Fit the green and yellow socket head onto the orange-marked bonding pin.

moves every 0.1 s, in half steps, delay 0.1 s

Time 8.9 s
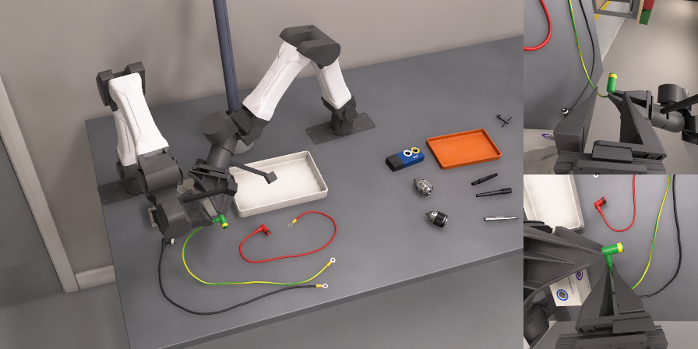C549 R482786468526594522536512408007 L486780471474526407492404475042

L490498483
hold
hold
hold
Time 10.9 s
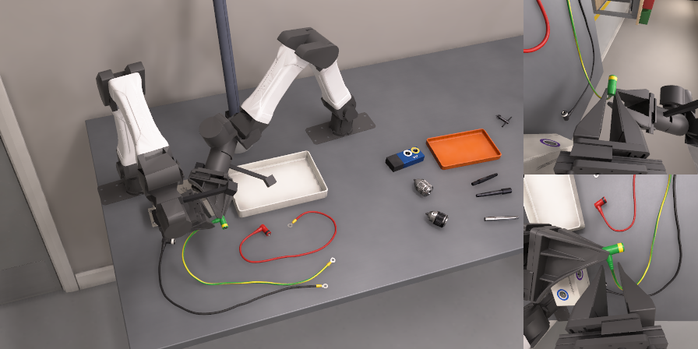C549 R482786468525594522537512408024 L486781470474526407492403475012

R362414429423442520500 L510520517535488519500
R338414406412442521500 L517526537554480528500
R326430400412444525500 L513514560567472539500
R321456403418446533500 L505492583573466548500
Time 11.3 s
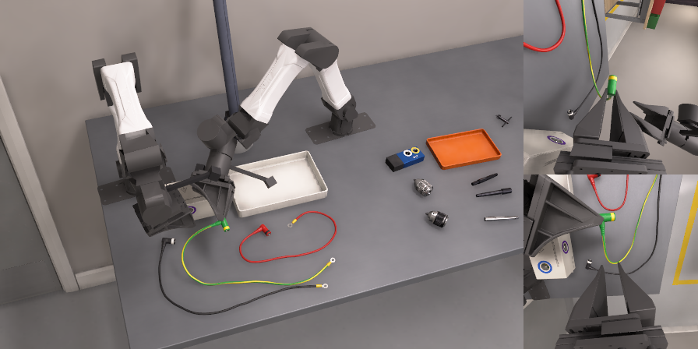C549 R469777460518598500552491415024 L486785471476535409496406465012

R319474403422448543500 L494472602576462556500
R313478402420454549500 L479464620577462561500
R327482419427464552500 L467470636580464561500
R361490446439476548500 L458482645582466560500
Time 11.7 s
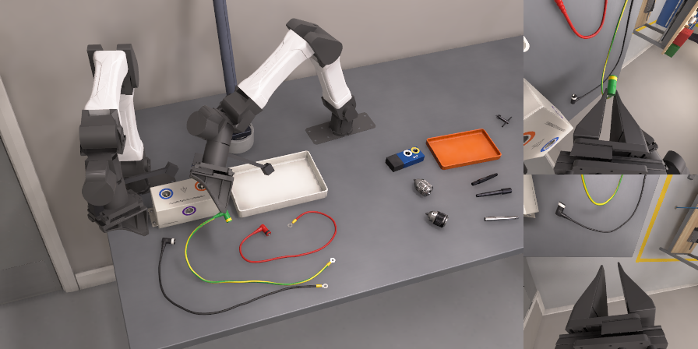C549 R444771448508595469568472432024 L485783479478555420521422441012

R409494471453482538500 L451488642583468559500
R457502494470486526500 L445486634582470560500
R485506506 L444480618578472562500
L448478600574476563500
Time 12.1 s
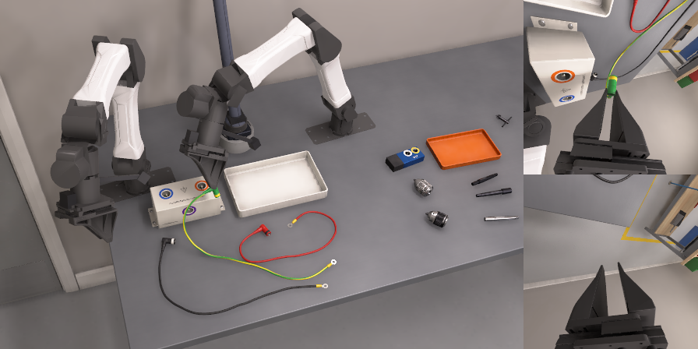C549 R429771444495586448578470444024 L478781494470571437546453425012

L458484576565478557500
L471490550553482548500
R496500498 L486486525538486539500
L502484503524488527500
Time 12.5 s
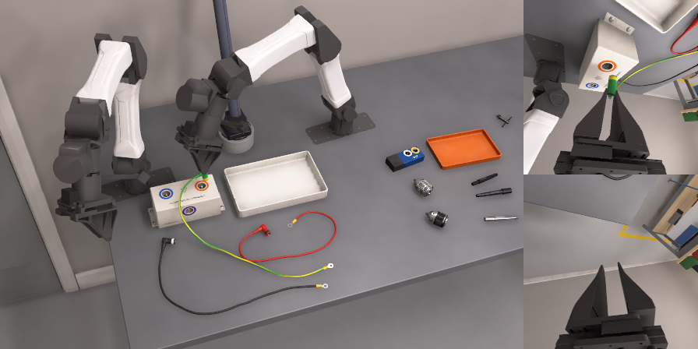C549 R428772445494584446579471447024 L472782505458579456560488421012

L508484497
L507484500506494513500
hold
hold
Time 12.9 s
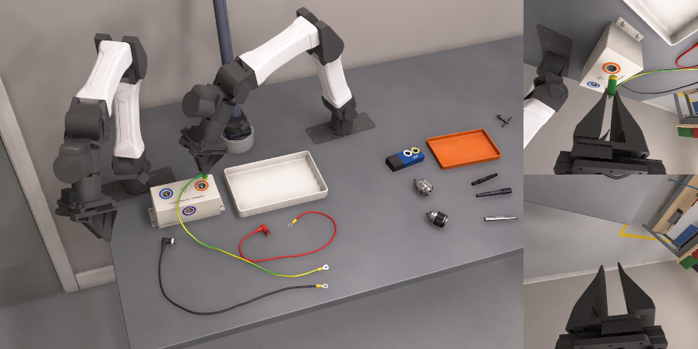C549 R428772445494584446579471447024 L473782505454580461564500424012

hold
hold
L492508499500500507500
L483530497503500508500
L479540495
